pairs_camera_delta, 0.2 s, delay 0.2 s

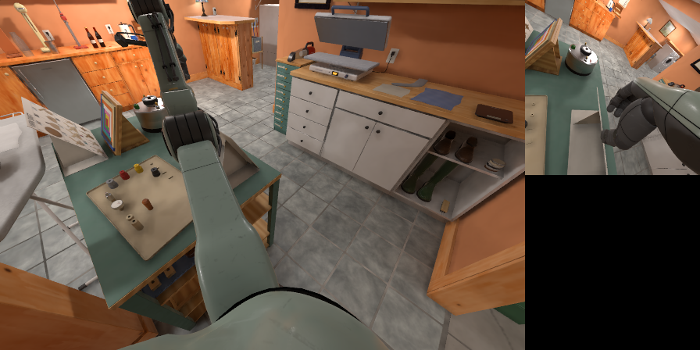R -318 -319 681, 1 70 71, -22 -69 69, 40, tips 20 27 148, 31 85 150, 8 85 150, -13 48 80. Base. Head 21 45. Camera 638, 0 -71 -71

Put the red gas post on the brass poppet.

position x=+1 y=-1 z=+2 rotation rx=-0.2 ry=-0.1 rz=+0.1 grip=+1 thumb thumb_x=+0 thumb_y=-1 thumb_z=+0 index index_x=+0 index_y=+0 index_z=+0 middle middle_x=+0 middle_y=+0 middle_z=+0 ring ring_x=+0 ring_y=+0 ring_z=-1 | base forward=-20 left=+0 turn_left=+0.8
